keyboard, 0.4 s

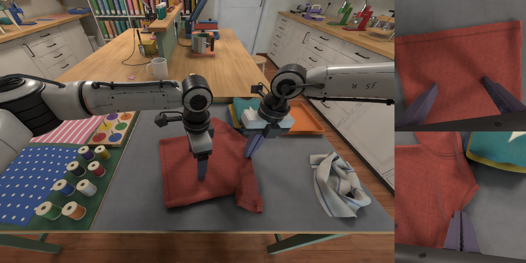R 174 409 296, -9 100 -1, 99 9 12, 2. L -2 423 271, 0 100 0, -26 0 96, 101. Base. Head 0 46. Camera 1258, 0 72 70, 100 0 0

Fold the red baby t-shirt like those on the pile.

R> d14 f1 j4 x2
